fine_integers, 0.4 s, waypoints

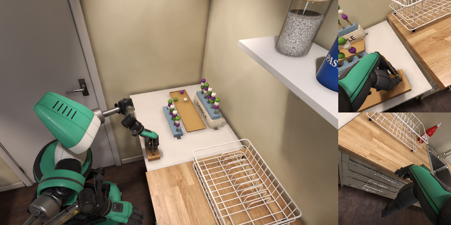R 401 -356 93, 0 0 -100, 100 0 0, 96, tips 15 -12 123, 21 106 124, 4 106 125, -13 107 122, -28 104 102. L 520 20 35, 6 -33 -94, -99 -17 0, 0, tips 15 -39 124, 16 -53 125, 6 -44 71, -10 -40 63, -21 -40 56. Base. Camera 541 -723 988, 7 74 -67, 100 -9 0
40061,-35581,9268,-22236,-22188,12,9600,1493,-1203,12306,2112,10564,12424,394,10632,12533,-1255,10668,12163,-2816,10435,10223,51989,1962,3503,22096,-18712,3900,0,1515,-3869,12401,1641,-5310,12530,646,-4363,7084,-1004,-4023,6270,-2098,-3972,5646,0,0,0

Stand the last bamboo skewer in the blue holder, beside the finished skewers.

40048,-35558,9272,-22237,-22188,11,9600,1492,-1200,12307,2112,10562,12425,393,10631,12533,-1256,10666,12164,-2816,10434,10224,52258,3085,7413,22092,-18716,3904,0,1606,-4726,12140,1756,-4506,12228,647,-4367,6678,-1002,-4025,5872,-2098,-3972,5446,-15,3,-1
